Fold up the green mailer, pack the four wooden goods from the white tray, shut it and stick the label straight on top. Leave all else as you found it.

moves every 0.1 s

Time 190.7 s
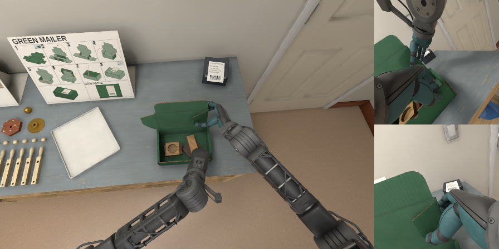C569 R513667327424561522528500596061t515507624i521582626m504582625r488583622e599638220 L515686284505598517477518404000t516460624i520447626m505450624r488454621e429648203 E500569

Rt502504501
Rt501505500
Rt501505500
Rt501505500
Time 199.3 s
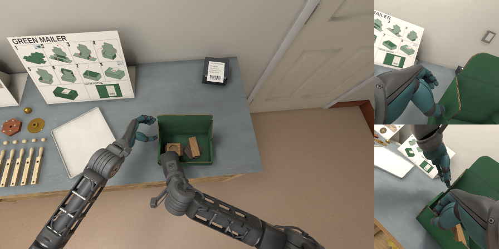C569 R481684282495598517473483595000t518542624i524555625m506551625r488547621e575647214 L469669311575562525532500405053t513487624i521418625m504418625r488418622e398638196 E500569

Rt500532483i496481491 L527499510t503506500e525514511
L524499515e523513516
L518500519t503502500e518510519
L513500520e514507519
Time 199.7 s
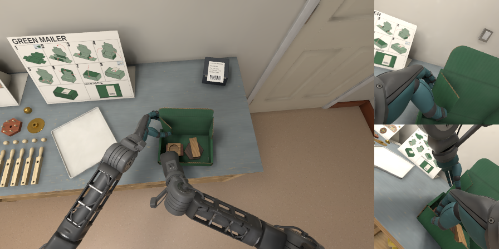C569 R481684282495598517472483595000t518543623i519556625m506551625r488547621e575647215 L479668317575561525532500405059t515493624i521418625m504418625r488418622e407643201 E500569

L508500518t502499500e510504517
L505500515t501498500e507502514
Rt499530483 L502500509t501496500e503501508
Le501501503
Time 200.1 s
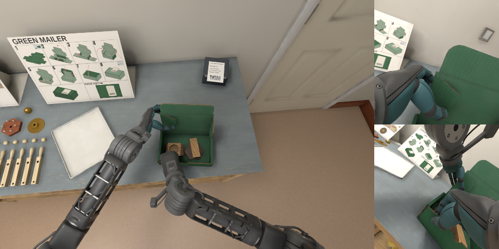C569 R481685282495598517472482594000t518543623i519556625m506551625r488547621e575647215 L482668323575561525532500405060t515493624i521418625m504418625r488418622e410644207 E500569

Lt501495500
L499500500t501494500
hold
Lt501494500
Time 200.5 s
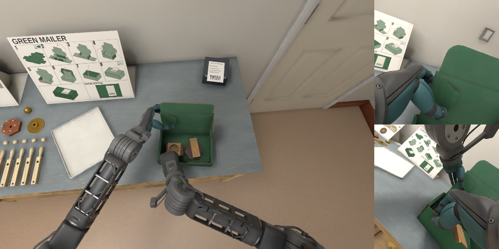C569 R481685282495598517472483594000t518543623i519556625m506551625r488547621e575647215 L482668323575561525532500405058t516491624i521418625m504418625r488418622e410644207 E500569

Rt498530484i501480491m499488494
Lt500495500
Lt500495500
hold
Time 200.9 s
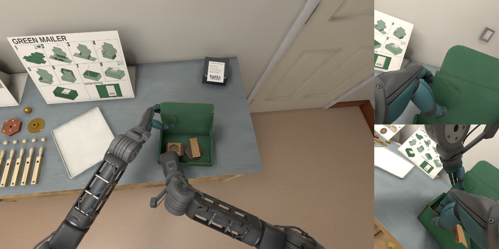C569 R481685282495598517472483594000t517543623i518556625m505551625r488547621e575647215 L481668323575561525532500405056t516489624i521418625m504418625r488418622e410644207 E500569

Lt499496500
Rt498530483i502480490
hold
L499500499
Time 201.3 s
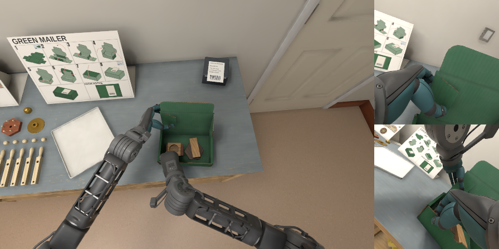C569 R481685282495598517472482594000t517543623i520556625m505551625r488547621e575647215 L482668323575561525532500405055t515488625i521418625m504418625r488418622e410644207 E500569

L492501490
Rt496529484i499480491 L484501481
L479501476
L476500477t499499500
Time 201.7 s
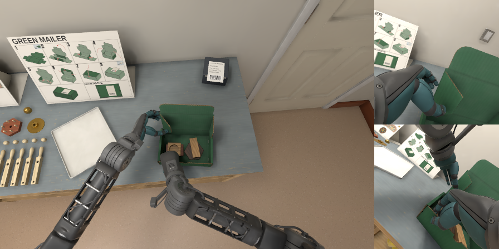C569 R481684282496598517473482595000t519543623i524556625m505551625r488547621e575647215 L475669315575562525532500405053t515486624i521418625m504418625r488418622e405642201 E500569

Rt495530483i496481491 L469500480
L461499485t500502500
L457497490t500503500
L458497493
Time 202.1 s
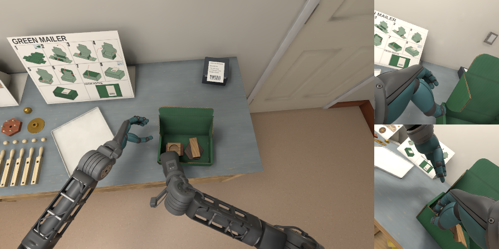C569 R481684282495598517473482595000t519543623i525556625m505551625r488547621e575647214 L459668310575561525532500405054t514487624i521418625m504418625r488418622e391633194 E500569

L472498496
hold
hold
hold
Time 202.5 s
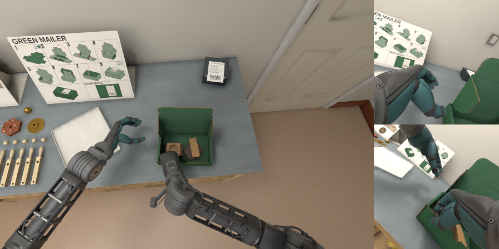C569 R481684282495598517473482595000t519543623i525556625m505551625r488547621e574647214 L454668309575561525532500405055t514488624i521418625m504418625r488418622e385628193 E500569

Rt493530483
hold
L501495499502504504500t501495500i500505500m500505500r500505500
L503485497506512510500e474479517
L504476496509518515500i500505500r500505500
